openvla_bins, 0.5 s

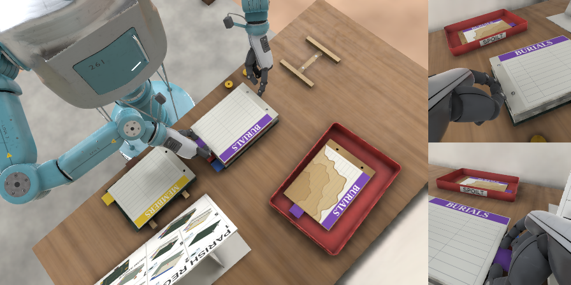R -33 -1 917, 50 -9 86, 65 70 -30, 15, tips 15 27 106, 17 68 107, 6 45 63. L 98 -194 952, -37 50 78, -70 -71 12, 0, tips 33 -78 94, 29 -110 121, 5 -40 64. Base. Camera 1711, -10 -33 -94

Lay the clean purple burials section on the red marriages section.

129 129 131 128 128 128 0 128 128 128 128 128 128 128 128 128 128 129 132 128 129 128 0 128 128 128 128 128 128 128 128 128 128 128 128
